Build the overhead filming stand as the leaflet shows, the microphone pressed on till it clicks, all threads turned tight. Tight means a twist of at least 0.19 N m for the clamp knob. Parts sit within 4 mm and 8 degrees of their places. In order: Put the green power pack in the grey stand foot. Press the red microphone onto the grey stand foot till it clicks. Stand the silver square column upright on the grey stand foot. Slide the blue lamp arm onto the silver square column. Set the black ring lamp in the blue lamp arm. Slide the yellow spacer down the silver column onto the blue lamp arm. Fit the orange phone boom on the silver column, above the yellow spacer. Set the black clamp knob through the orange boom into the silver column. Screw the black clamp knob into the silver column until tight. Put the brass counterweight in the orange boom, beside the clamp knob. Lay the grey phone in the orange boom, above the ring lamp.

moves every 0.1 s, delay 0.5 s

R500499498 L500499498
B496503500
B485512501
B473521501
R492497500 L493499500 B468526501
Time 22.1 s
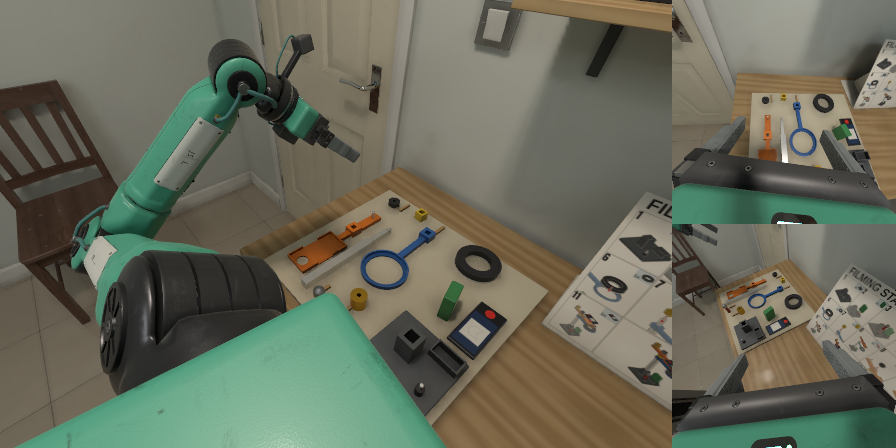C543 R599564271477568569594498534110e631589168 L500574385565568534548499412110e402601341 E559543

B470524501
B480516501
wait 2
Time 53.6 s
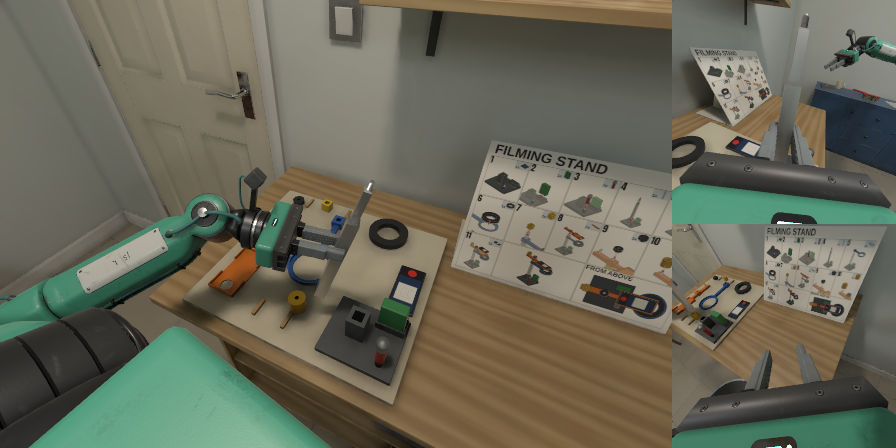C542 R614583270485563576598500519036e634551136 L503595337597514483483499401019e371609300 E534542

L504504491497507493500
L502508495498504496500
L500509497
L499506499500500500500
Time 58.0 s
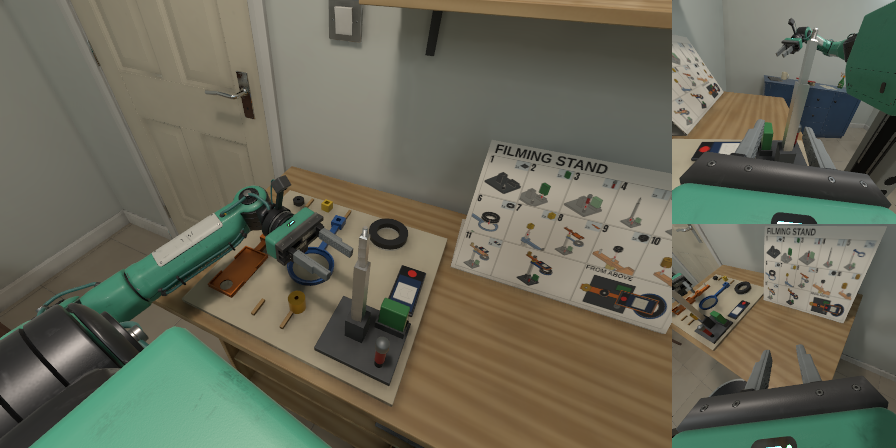C542 R614583270485563576598500519036e634551136 L501609342578511438438500422056e389620316 E534542

L498505519512513508500
L499505519512512507500e520480526
L499505520513512507500e515472527
L498505521514513506500e514469526
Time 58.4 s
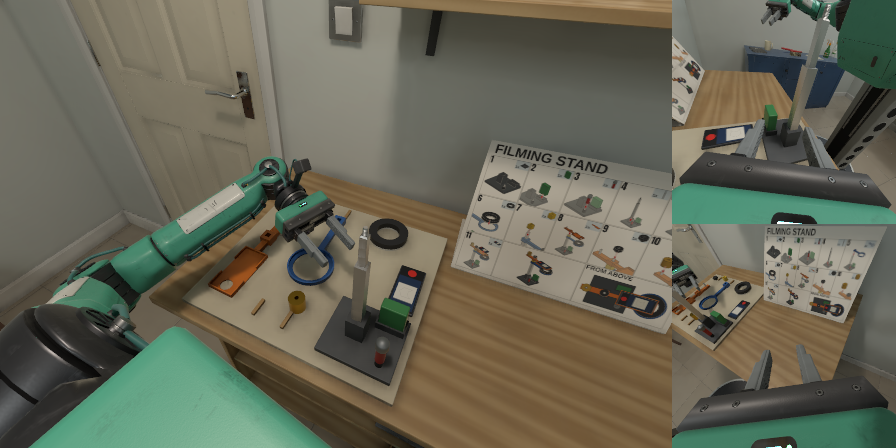C542 R614583270485563576598500519036e633551136 L500612350561532428424499435056e398614330 E534542

L498506521514513505500e515471523
L498505521514512505500e514471520
L498505522514512505500e514472518
L499505522514513504500e514473516
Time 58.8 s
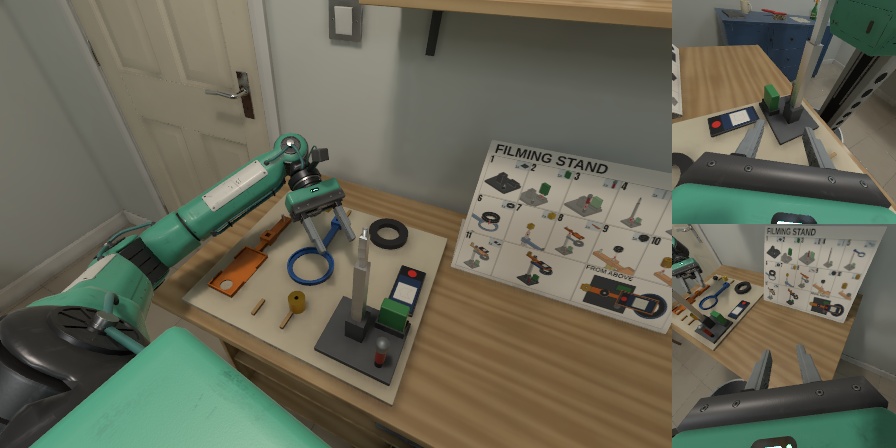C542 R614583270485563576598500519036e633551135 L500614358543550425413500451056e407609341 E534542

L499505522514513503500e513474514
L499504522514512502500e511474512
L499504522515512501500e510475511
L500504523515513501500e510474510
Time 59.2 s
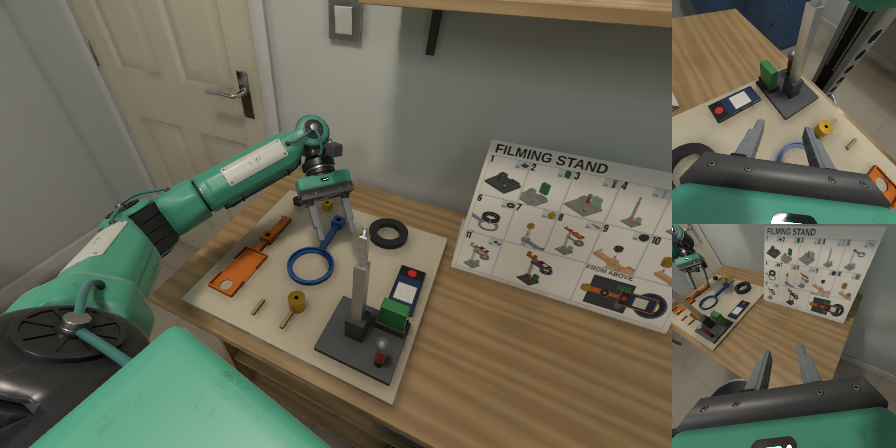C542 R614583270485563576598500519036e633551135 L499617368524567430405500468056e413596351 E534542

L500504523515513500500e509478508
L500503523515513499500e507486505
L500504524514513499500e508492504
L501503524514512498500
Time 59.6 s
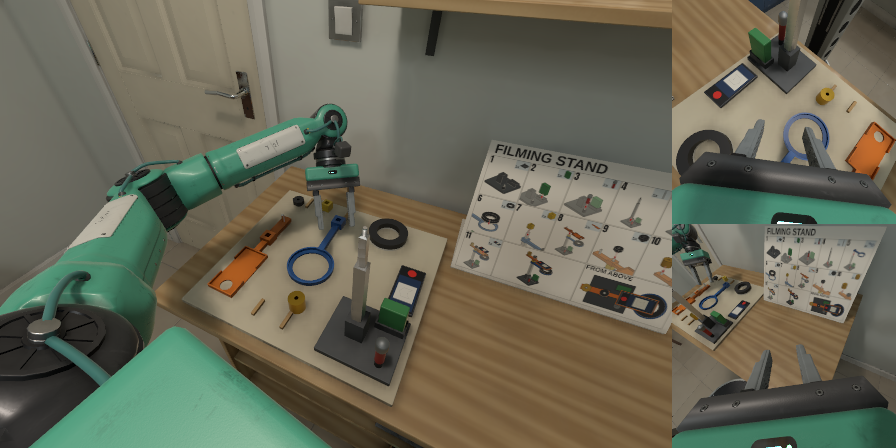C542 R614583270485563576598500519036e633551135 L498619377508581442401500486056e418585357 E534542

L502503524514512497500
L501503523514513497500
L502503523514513497500
L502504522514511496500
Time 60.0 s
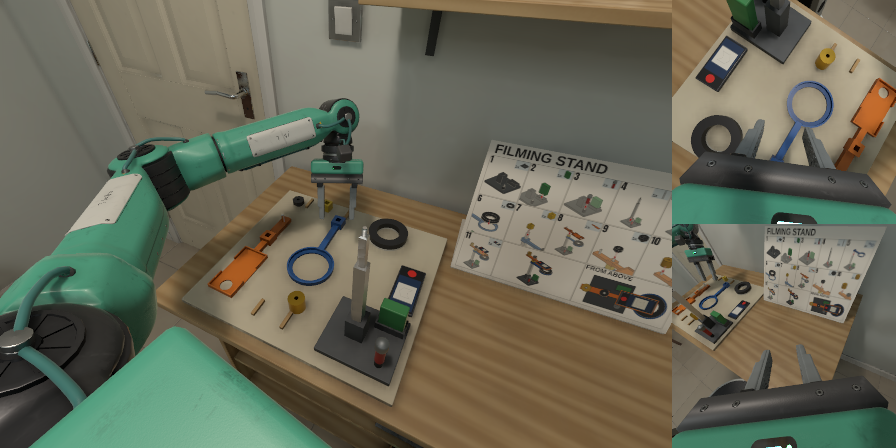C542 R613583270485563576598500519036e633551135 L498621388498592460400500505056e420576360 E534542

L502507519512510495500
L501513514509508496500
L501521509506505498500
L500522505503503499500
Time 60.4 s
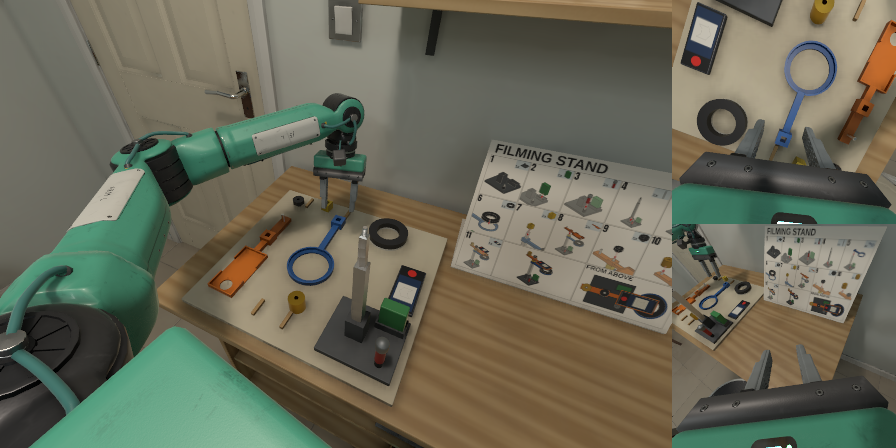C542 R613583270485563576598500519036e633551135 L499623398495598480403500524056e422574360 E534542

L500517502
L499509499
L499503498
hold
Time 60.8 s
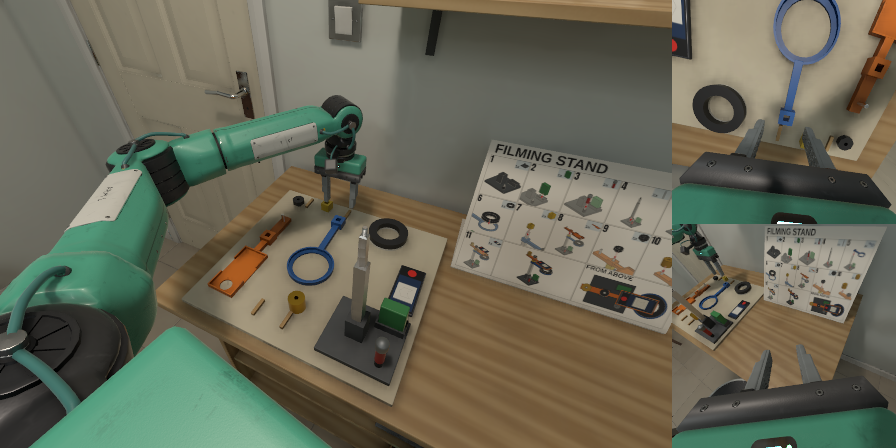C542 R613583270485563576598500519036e633551135 L500626406499600497408500538056e420574360 E534542

hold
hold
hold
hold
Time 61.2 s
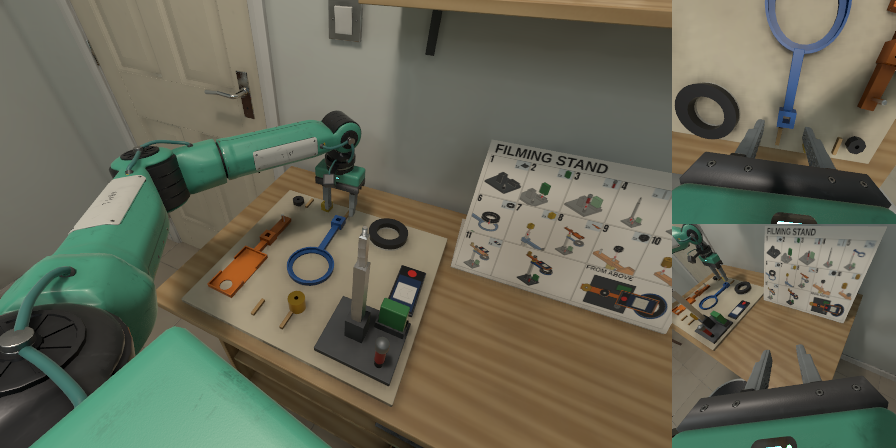C542 R613583270485563576598500519036e633551135 L500634408499600500409500541056e420577359 E534542

hold
L499506500
L498512501
L497517501500499500500
L497518500
L498517499
L499513500
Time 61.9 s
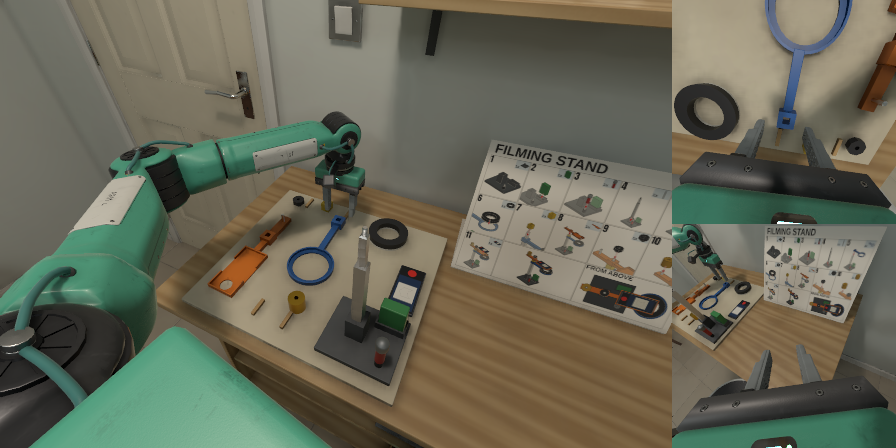C542 R614583270485563576598500519036e633551135 L500634408499600500409500541056e420577359 E534542

L499510500
L500508499
L500505499
hold
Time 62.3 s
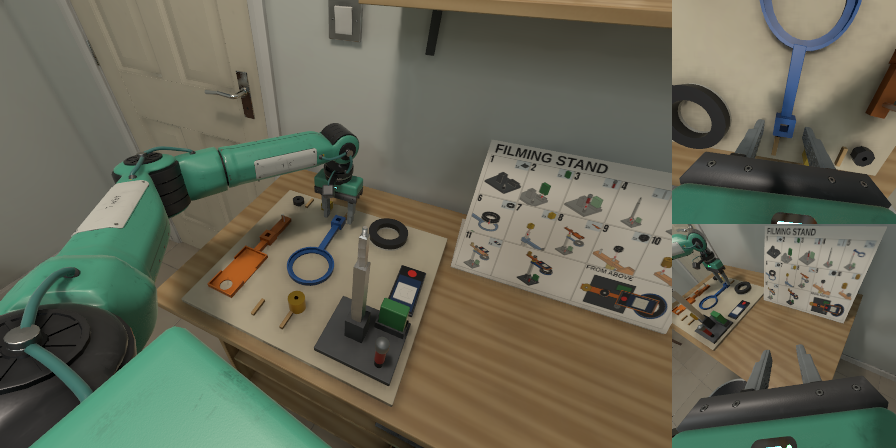C542 R614583270485563576598500519036e633551135 L499642408499600500408499540056e420579359 E534542

L499500500501500500460
L499500500500500500460
L500499499500500500460
L500499499500500500471
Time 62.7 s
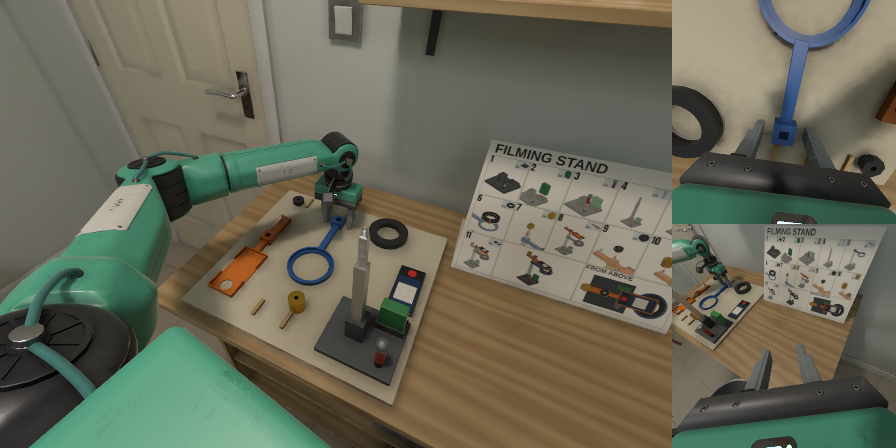C542 R613583270485563576598500519036e633551135 L499646408499600500408499540056e421581359 E534542

L500498499
L499492499
L500483498500499500500
L504473495500497500500
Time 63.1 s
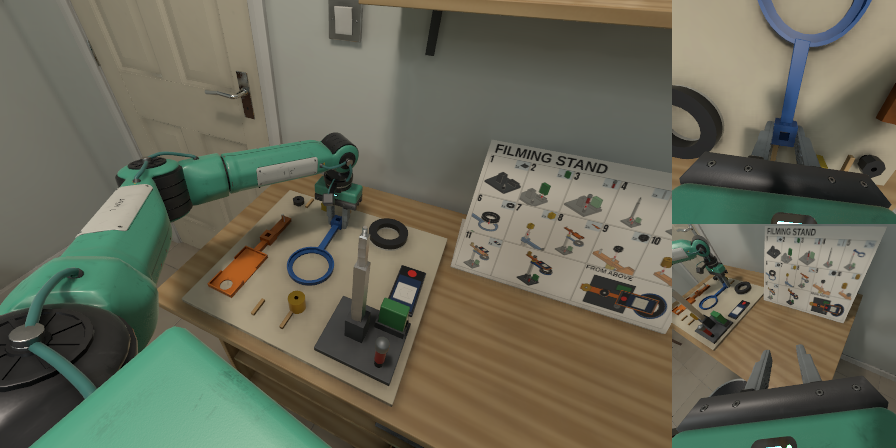C542 R614583270485563576598500519036e633551135 L499646408499600500408499540029e421581359 E534542

L508467489500494500500
L515464480500489500500
L521463473500484500500
L524463469499482500500
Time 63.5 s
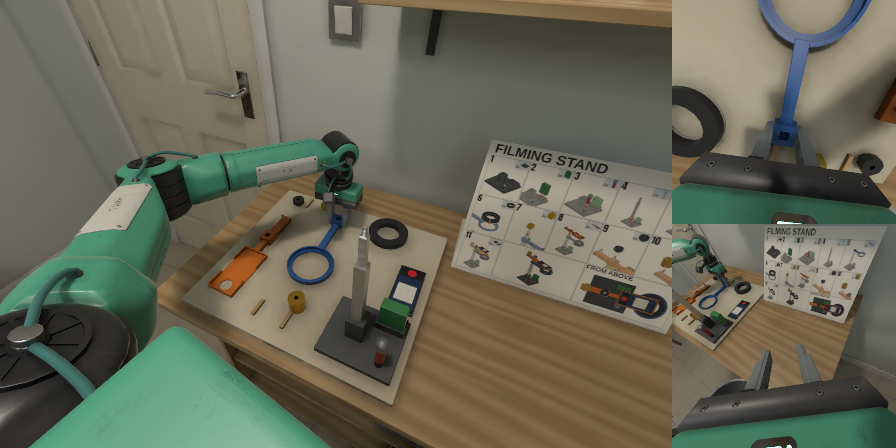C542 R613583270485563576598500519036e633551135 L499644408499600500408499540029e421581358 E534542

L525462468499482500500
L525463468499482500500
L525463468500481500500
L525463469500481500500
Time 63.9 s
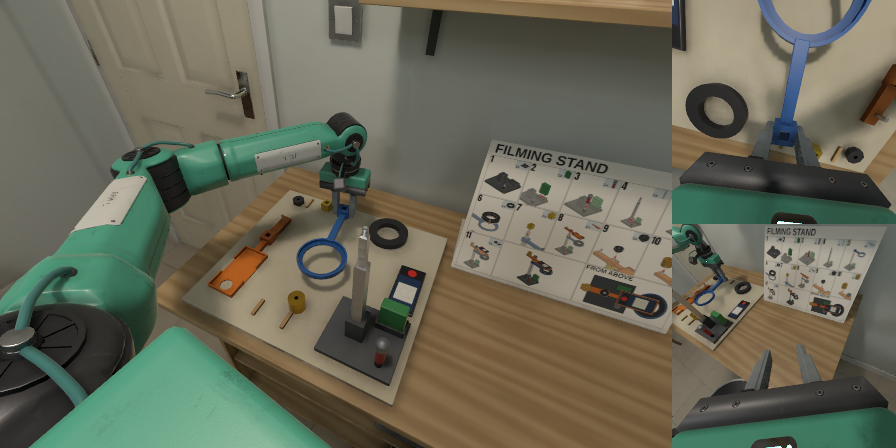C542 R614583270485563576598500519036e633551135 L504631402499600501404499528029e421577359 E534542

L525464468500482500500e523486506
L525464468499482500500e521476506
L524463468499481500500e522467506
Re501500502 L521464467500481499500e520466504
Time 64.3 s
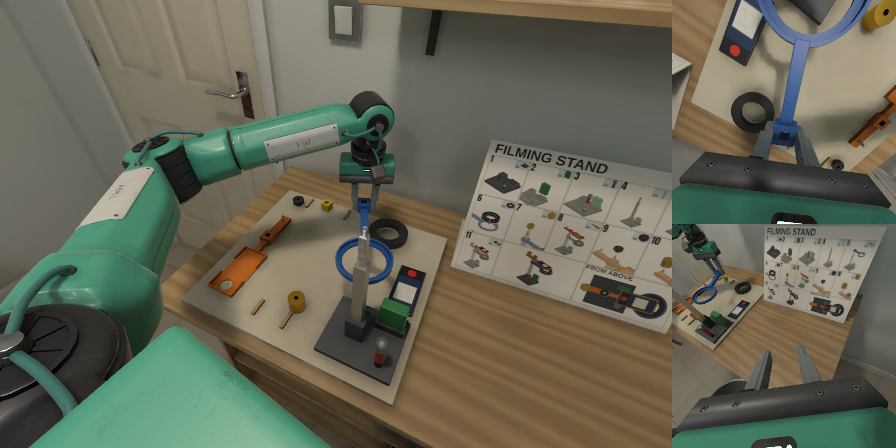C542 R613583270485563576598500519036e633551135 L515615390499600500400499502029e426574362 E534542

L517465467500481500500e518465502
Re501497501 L512465467499481500500e514467501
L507469467499482499500e510465498
L501471466500481500500e504470497
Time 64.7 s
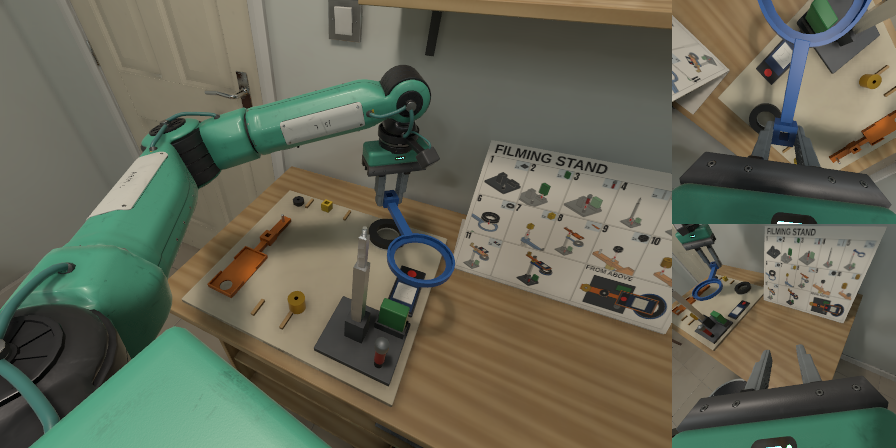C542 R613583270485563576598500519036e633551135 L526600377499600500403499474029e435567364 E534542

L494469465500481500500
L483474464499482500500
L474477464499482500500e481476494
L466481465499482500500e472474492
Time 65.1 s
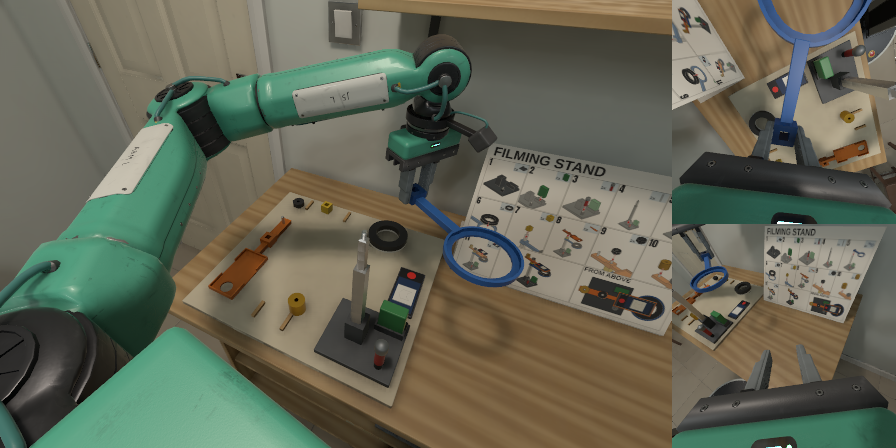C542 R613584270485563576598500520036e633549135 L533587363499600500414499449029e443552366 E534542

L461484466500483500500
L461487470500486500500
L465490474499488500500
L473497480499490500500
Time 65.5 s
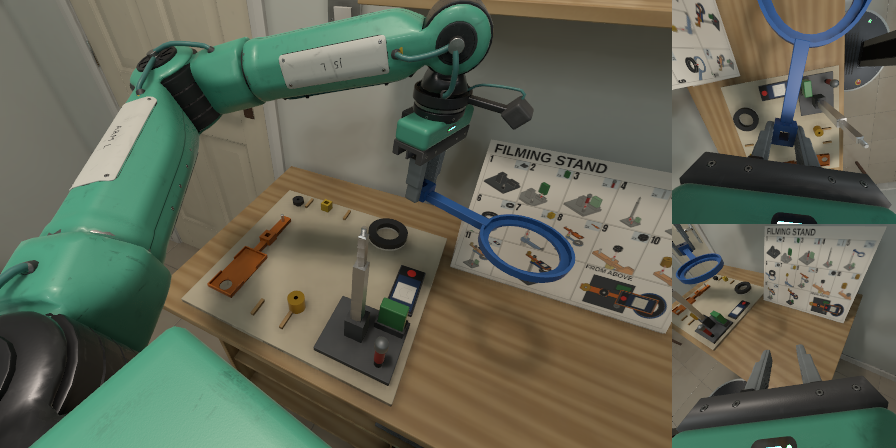C542 R613583270485563576598500520036e633551135 L530574348499600501431500428029e442542364 E534542

L480505485499493500500
L489509491500496500500
L495509496
L498506499
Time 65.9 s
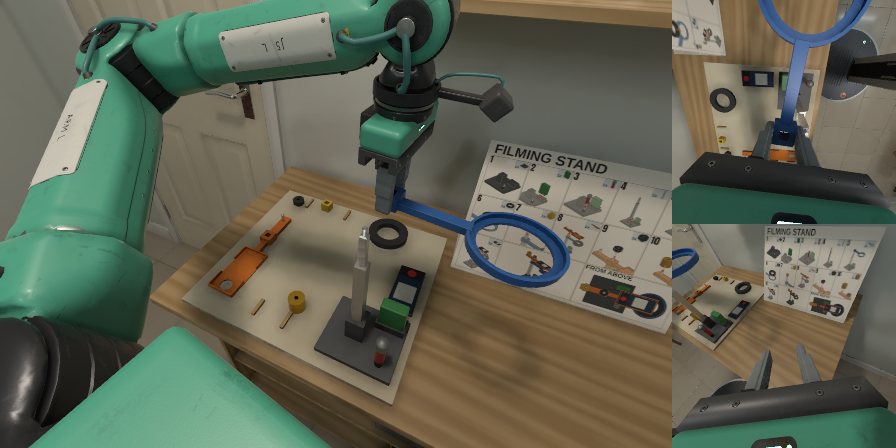C542 R614583270485563576598500520036e633551136 L515568335499600501449501414029e430534361 E534542

hold
hold
hold
hold
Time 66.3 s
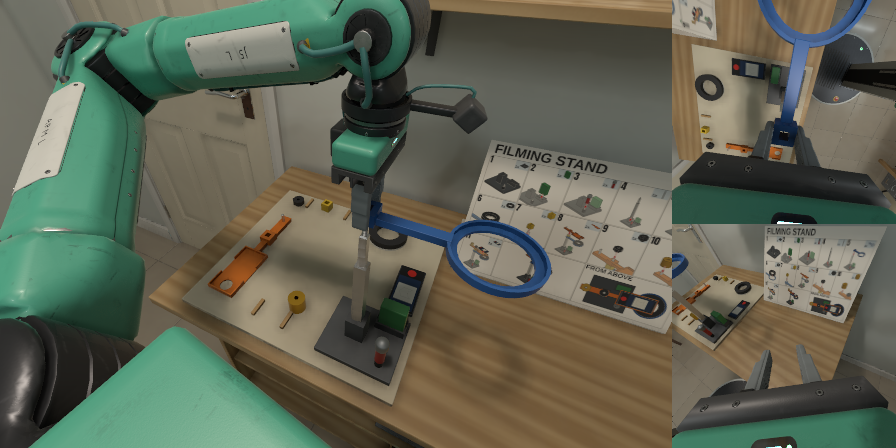C542 R614583270485563576598500519036e633551136 L509570329499600501457500410029e424534359 E534542

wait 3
L499501499499500499500
L499505499
L499508500
L499509500
L499510499e499502500
L498510499
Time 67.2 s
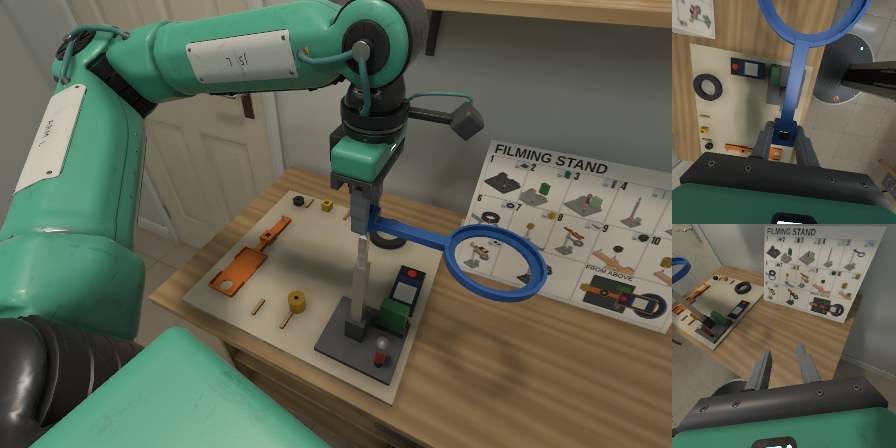C542 R614583270485563576598500519036e633551136 L509571329499600501457500410029e423535360 E534542

L498510499
L499512499
L499514500
L499519500
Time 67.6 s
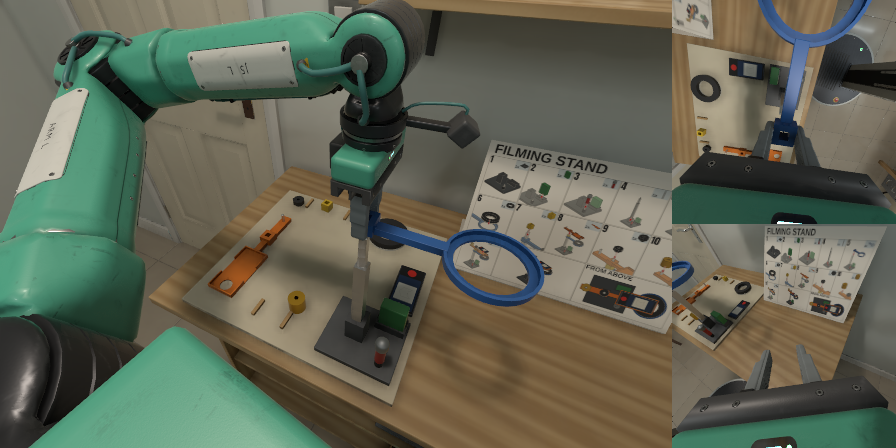C542 R614583270485563576598500519036e633551136 L509574329500600500457500410029e423537360 E534542

L499523499
L499522499
L499518500
L499514499
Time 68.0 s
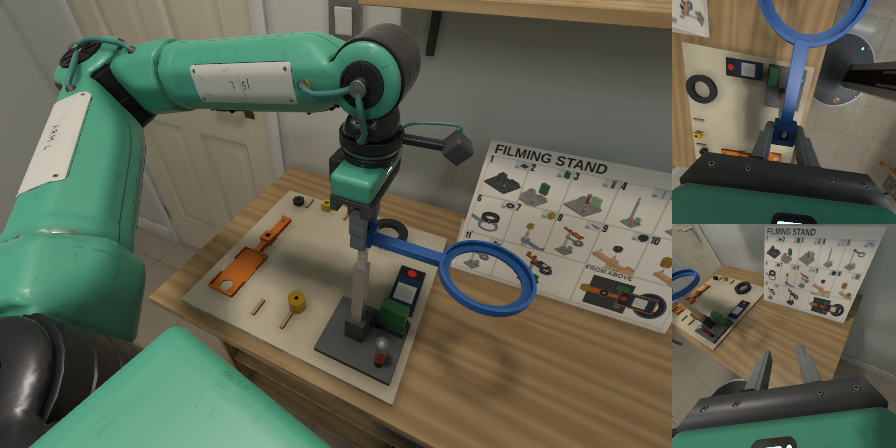C542 R614583270485563576598500519036e633551136 L509580329500600500457500410029e422538360 E534542

L499509499
L499504499
hold
hold
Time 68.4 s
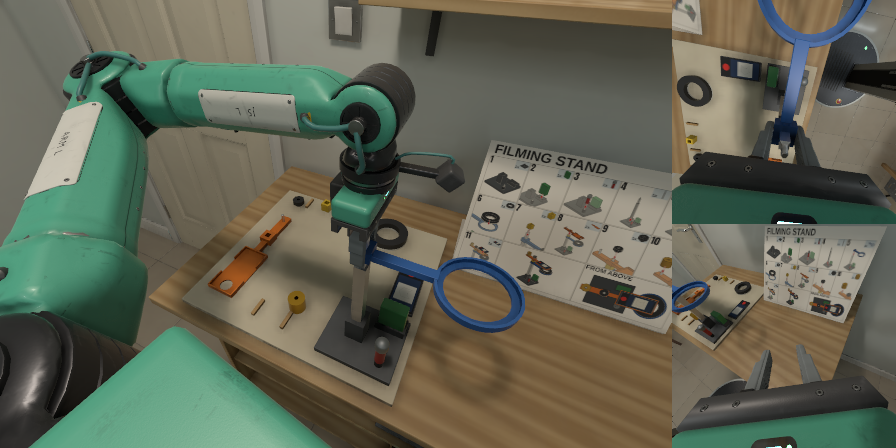C542 R614583270485563576598500519036e633551136 L509589329500600500457500410029e422543361 E534542

hold
L499499500500500500513
hold
hold
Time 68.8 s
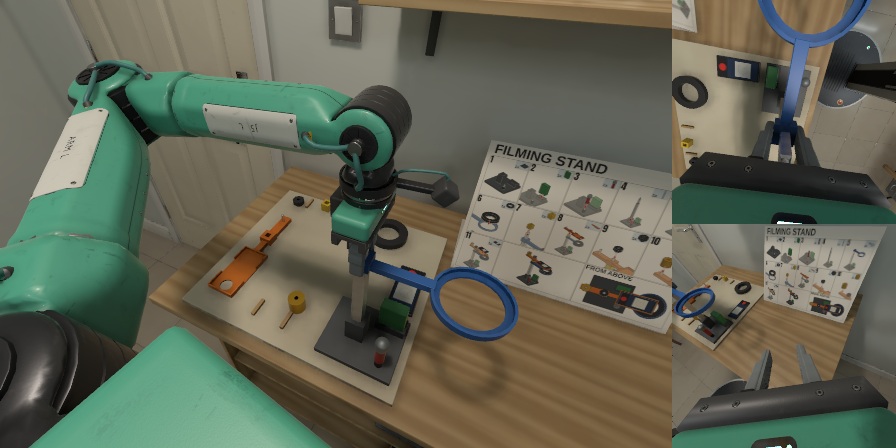C542 R614583270485563576598500519036e633551136 L509593329500600500457500410029e422545361 E534542

hold
L499496499
L499489499
L501480500500499500500e502488499
L503472502500498499500e503485498
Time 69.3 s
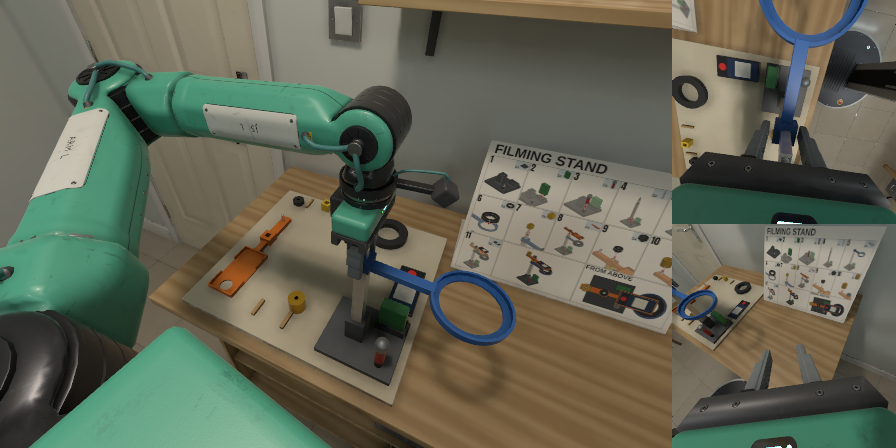C542 R614583270485563576598500519036e633551136 L509593329500600500457500410042e422545361 E534542

L512473507499496497540e506487499
L524482514497492494540
L534494521497489492540
L537504526497487490534
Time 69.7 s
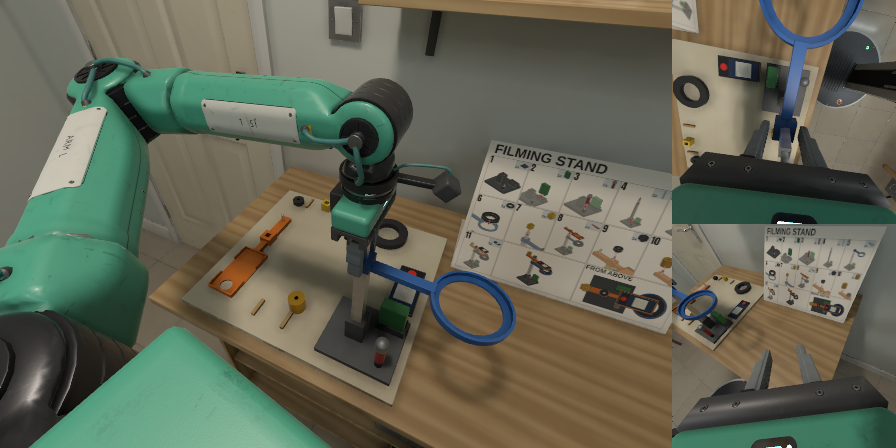C542 R614583270485563576598500519036e633551136 L509590329500600500457500410042e422544361 E534542

L532512529497486489500
L523517532497486488500
L514522534498485488500
L508525535499485488500
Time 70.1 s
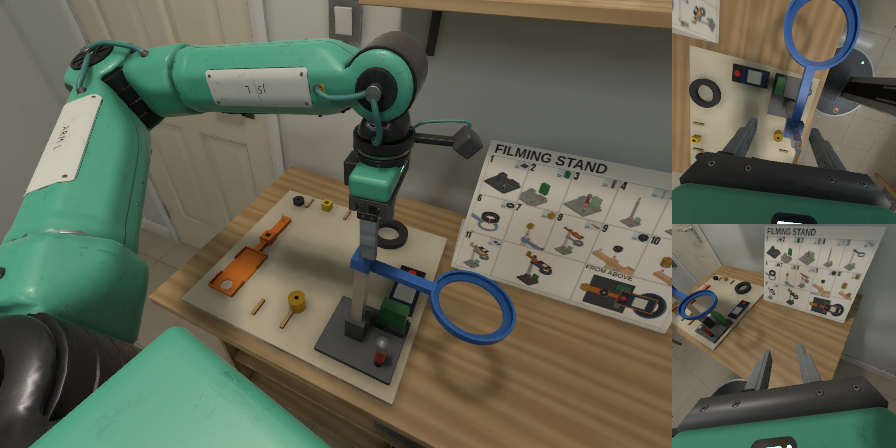C542 R614583270485563576598500519036e633551136 L516581334506600497465500406087e424539361 E534542

L504527536500485488500e477517495
Re501499501 L500529537500486488500
L497530539501485488500
L494531539501485488500
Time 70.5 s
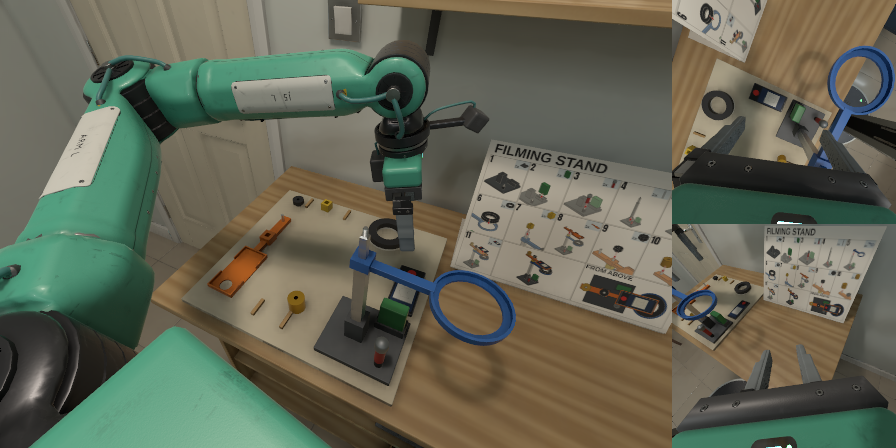C542 R613583270485563576598500519036e633551136 L528587347521598496485499401110e426545362 E534542

L492532539502485488500
L492531540503486489500
L492531539503486489500
L492531538503486489500
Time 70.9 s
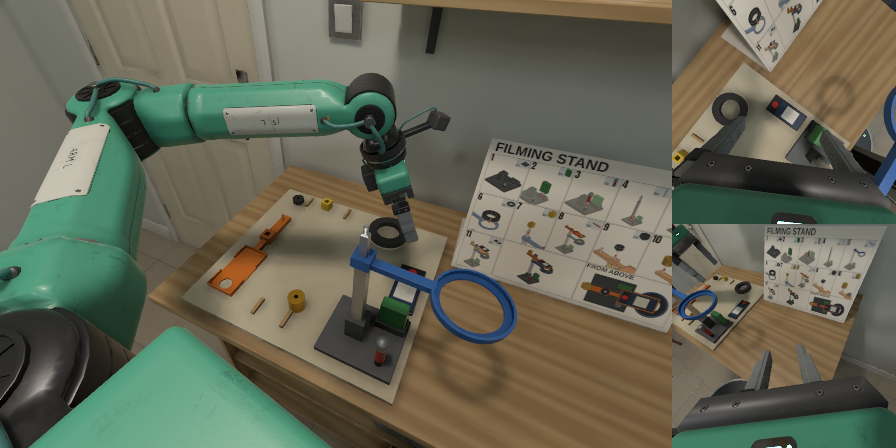C542 R613583270485563576598500519036e633551136 L530598362538593502506499400110e417552360 E534542

L493530534503487491500
L497528528503490493500
L501525520503493495500
L505524513502496497500
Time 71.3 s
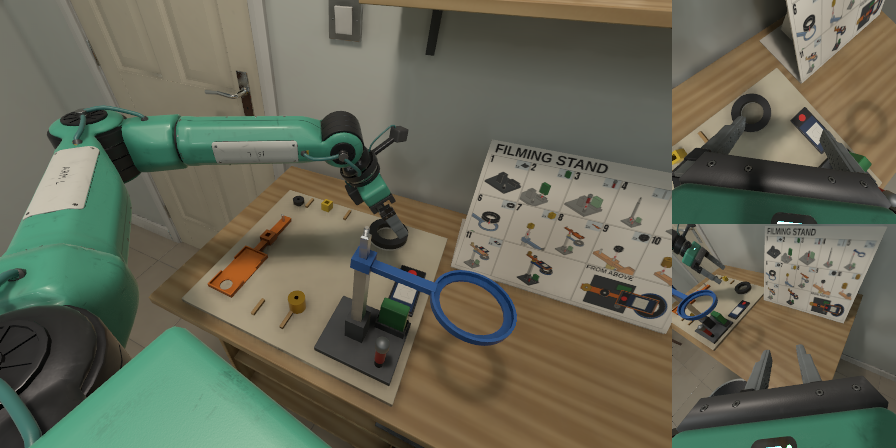C542 R614583270485563576598500520036e633550135 L527612379551585514527500404110e408560357 E534542

L506519508
L505513504
L503507501
L501503499
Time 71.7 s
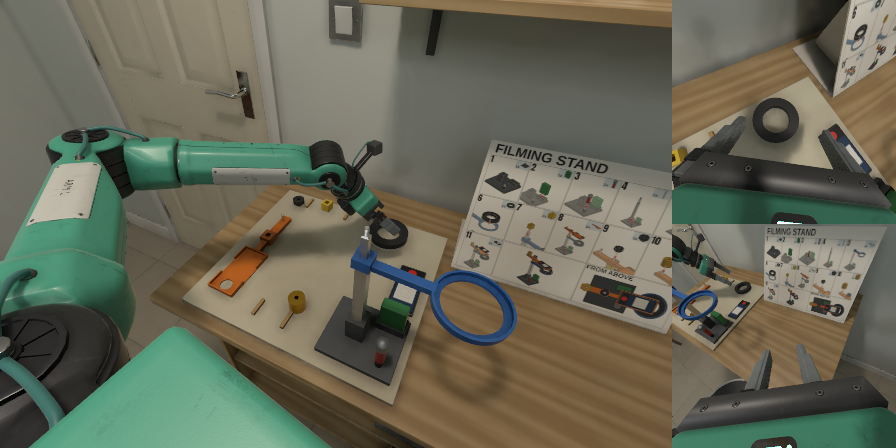C542 R614583270485563576598500519036e633550135 L525625393557578526542500409110e405567355 E534542

hold
hold
hold
hold
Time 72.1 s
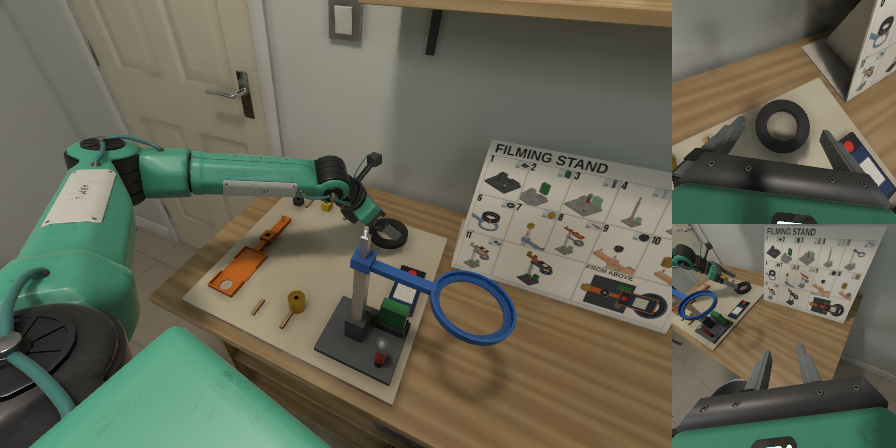C542 R614583270485563576598500519036e633550135 L527632396558577528544500410110e407571355 E534542

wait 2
L501504500
L504510501
L506514502
L506514503501499499500e509505503
L506513502
L505511502
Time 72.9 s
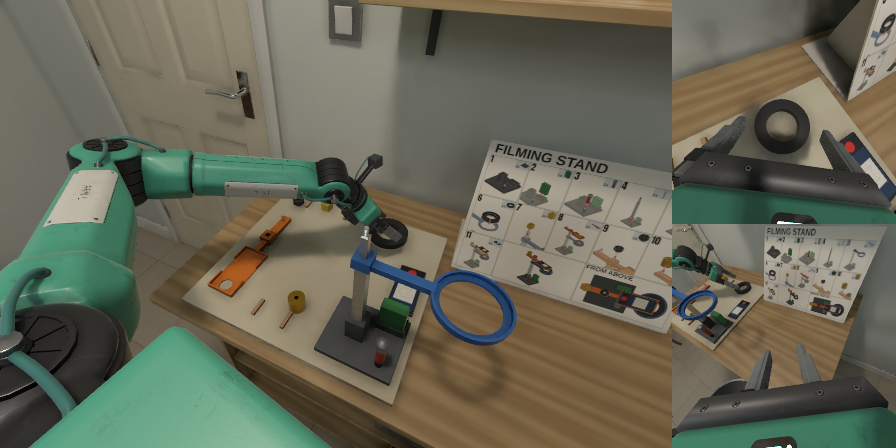C542 R614583270485563576598500519036e633550135 L527633396558577529544500410110e408571356 E534542

L504509501
L503506501
L502503501
hold
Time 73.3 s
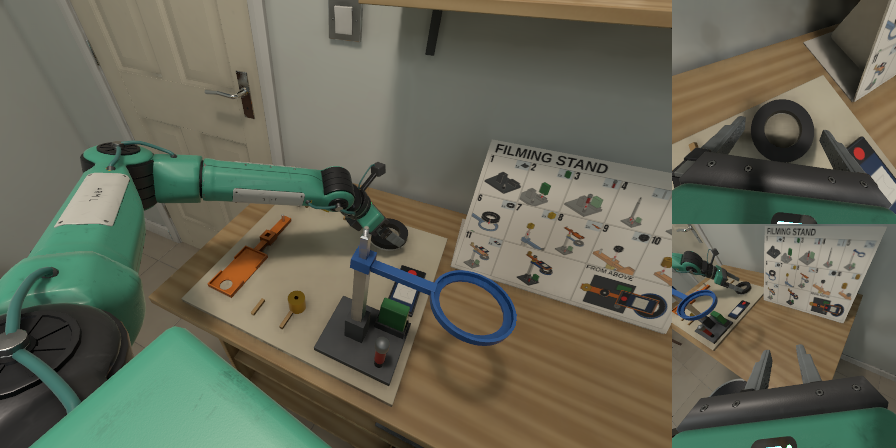C542 R614583270485563576598500519036e633550135 L530639397558576530545500411110e411573357 E534542

hold
L499499499500500500460
L499499499500500500460
L499499499500500500460
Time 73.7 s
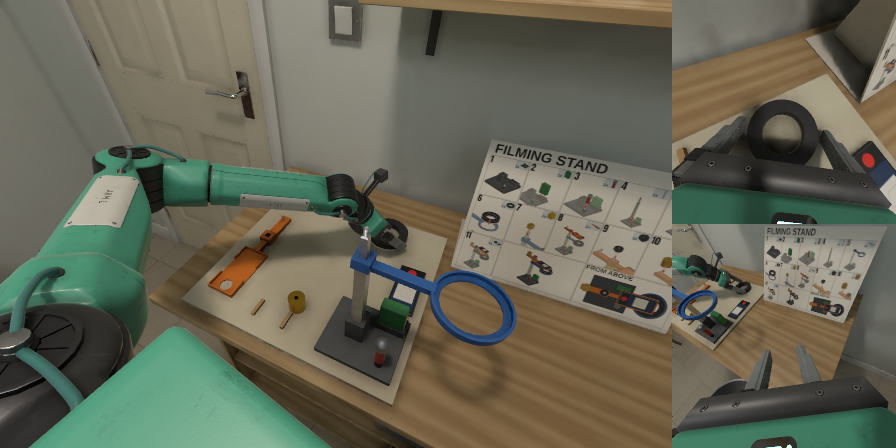C542 R614583270485563576598500519036e633550135 L532643398558576530545500411110e414575357 E534542

L499499499500500500490
L499498499500500500490
L499491499500501500490
L500483498
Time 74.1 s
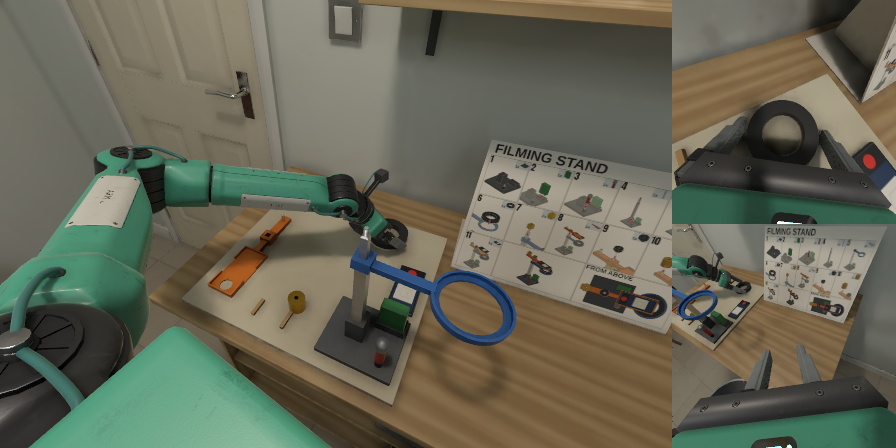C542 R614583270485563576598500519036e633550135 L532643398558576530545500411099e414576357 E534542

L501473494500501500500
L502467489500502500500
L503461480500505500500e494484500
L504458471500508499500e495482500
L505457466501509499500
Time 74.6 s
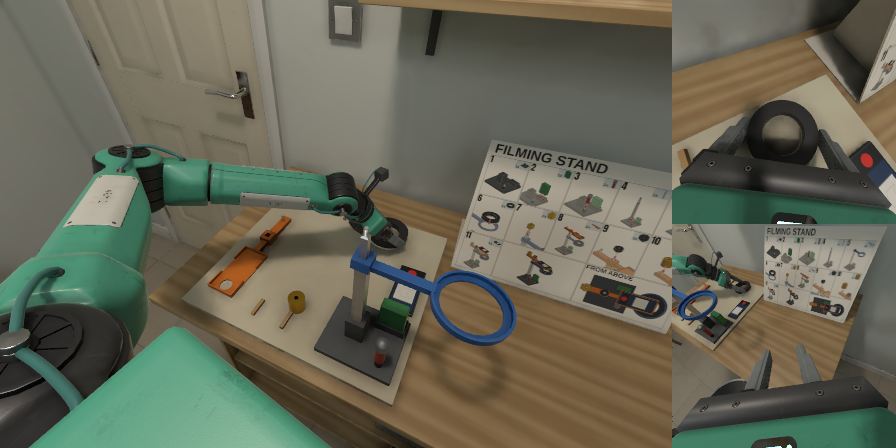C542 R614583270485563576598500519036e633550135 L532641398558576529544500410099e414575357 E534542

L505458464500509499500
L505458465500509500500
L505458464500509500500
L506458463500510499500
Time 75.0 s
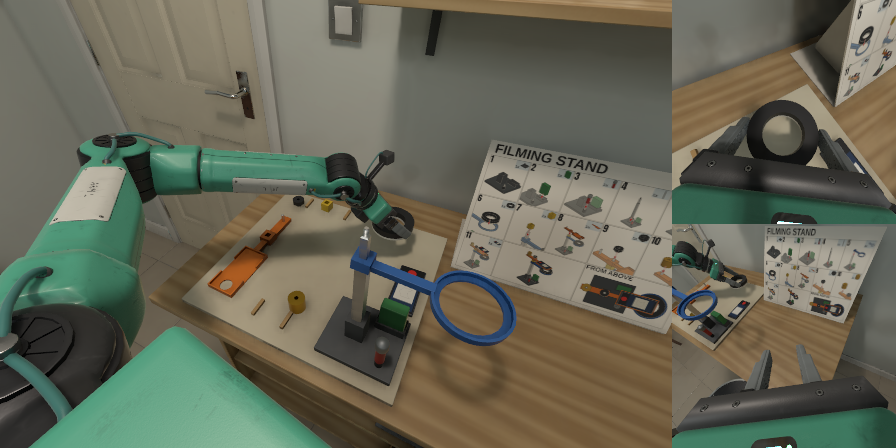C542 R614583270485563576598500519036e633550135 L533627392560576526540500408099e411570357 E534542

L506460461500510499500
L506462459500511499500e505485503
L506465457500511500500
L506468454500512500500
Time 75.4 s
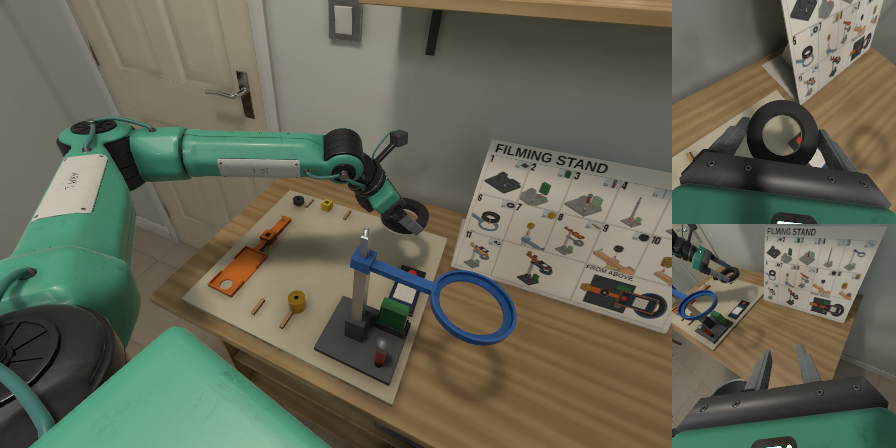C542 R614583270485563576598500520036e633550135 L536609378563575519528501404099e409564357 E534542

L507473452500513499500
L507478449499513499500
L507484447499513499500e516493506
L507490446500514499500e521492506
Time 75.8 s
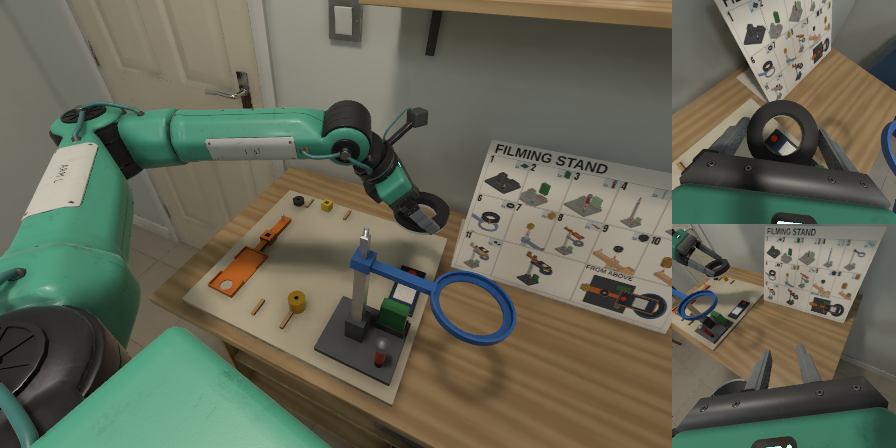C542 R614584270485563576598500519036e633550135 L539593361566575509513500401099e410559357 E534542

L507494447500514499500
L506496451499513499500
L504499458499511499500
L503504468500508499500
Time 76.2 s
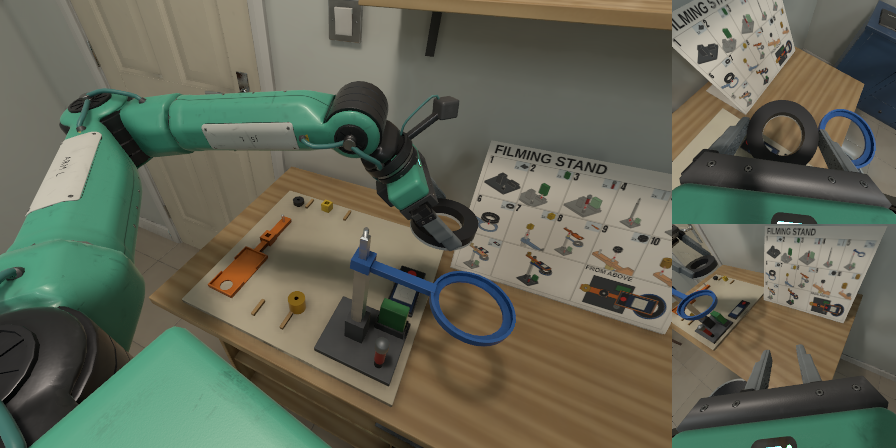C542 R614584270485563576598500519036e633550135 L543583340567574496495500400099e415555359 E534542

L502509478500506499500
L500511488
L499511495
L499506499500500500500
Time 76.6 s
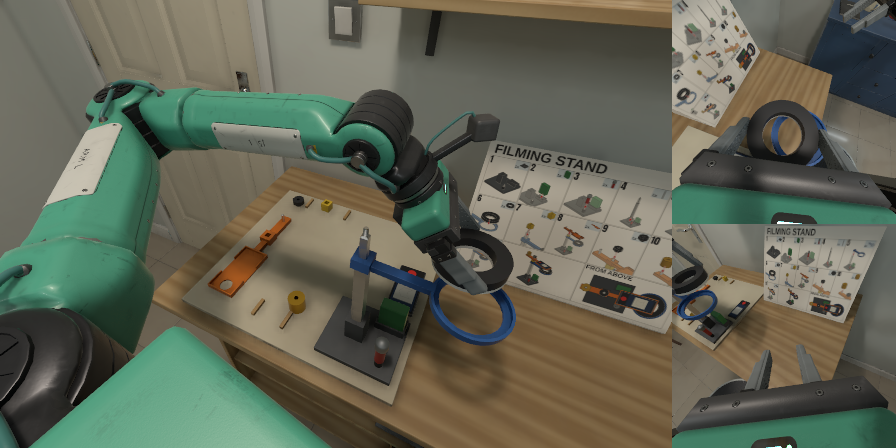C542 R614583270485563576598500519036e633550136 L546580319566573483476500403099e423552362 E534542

hold
hold
hold
hold
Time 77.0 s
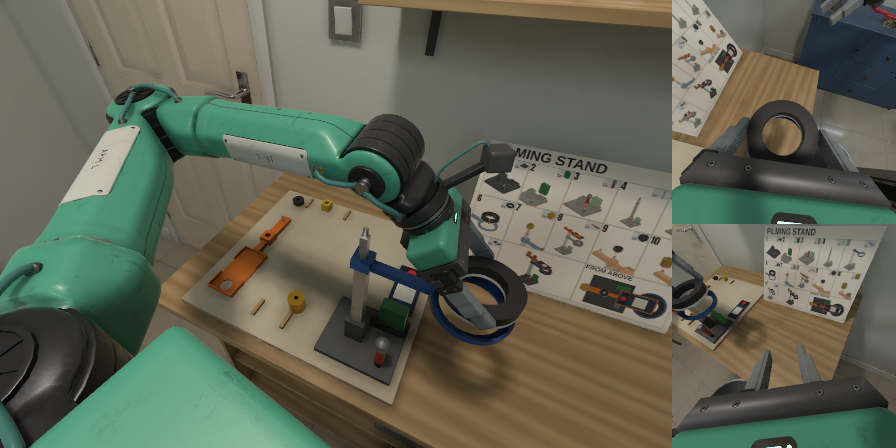C542 R613583270485563576598500519036e633550136 L547584311565573479469500405099e429554364 E534542

L498499499
hold
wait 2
L499501500499500500500
L499504500499500501500
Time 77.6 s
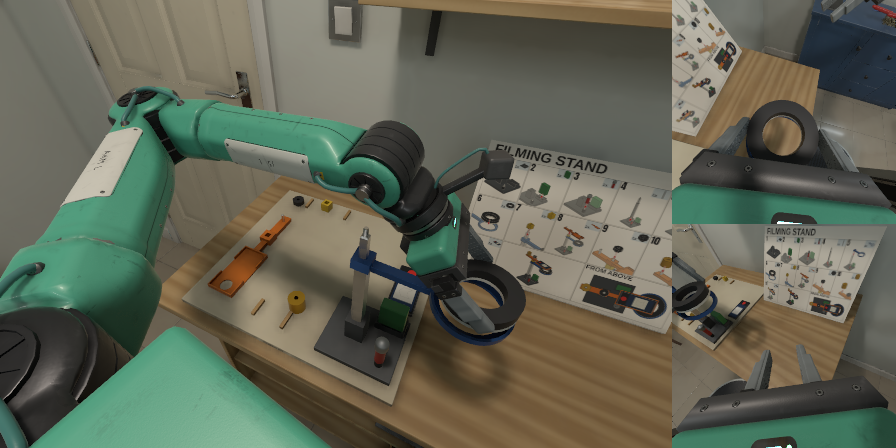C542 R614583270485563576598500519036e633550136 L547585311565573479469500405099e429555364 E534542

L499506500
L499506500
L498504500
L497502500
L496501501e496498499
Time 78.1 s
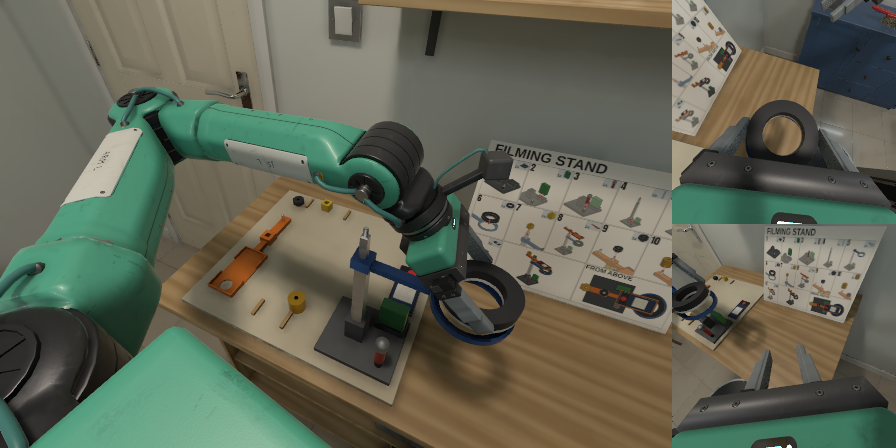C542 R614583270485563576598500519036e633550136 L547586311565573478469499405099e429555364 E534542

L495501501
L496501501501500502500
L498503500502500504500
L500504499503501505500
